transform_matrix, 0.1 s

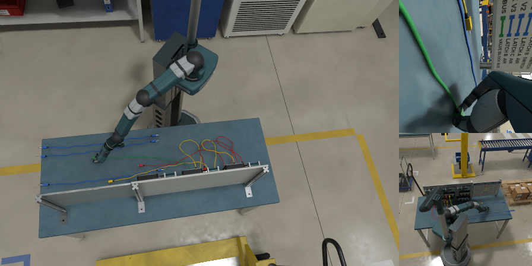R -223 -668 894, -63 -27 -73, 33 -94 7, 2, tips 15 33 124, 16 57 125, 6 44 72. Base. Camera 463 -910 2802, -10 37 -92, 85 51 11
matrix: 0.703 0.326 -0.632 -0.223 0.193 -0.943 -0.272 -0.668 -0.685 0.069 -0.725 0.894; gripper: 0.002; thumb: 0.015 0.033 0.124; index: 0.016 0.057 0.125; middle: 0.006 0.044 0.072
base: 0.000 0.000 0.000

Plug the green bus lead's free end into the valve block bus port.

matrix: 0.703 0.327 -0.632 -0.223 0.193 -0.942 -0.273 -0.669 -0.685 0.070 -0.725 0.894; gripper: 0.000; thumb: 0.016 0.044 0.121; index: 0.018 0.047 0.121; middle: 0.006 0.044 0.069
